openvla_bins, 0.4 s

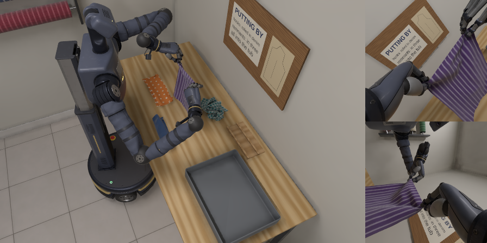R 65 -160 1441, 37 -45 81, -50 -83 -23, 0, tips 10 47 122, 21 47 125, 1 52 127, -13 47 122, -27 49 109. L -22 -321 1562, 39 49 78, -92 21 33, 0, tips 15 -45 123, 22 -52 126, 3 -46 124, -13 -47 122, -28 -49 109. Base. Camera 1414, 1 -61 -79

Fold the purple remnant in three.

112 143 135 122 125 138 0 128 128 128 128 128 128 128 128 128 128 128 128 128 128 128 112 145 139 127 125 128 0 128 128 128 128 128 128 128 128 128 128 128 128 128 128 128 128 128 128
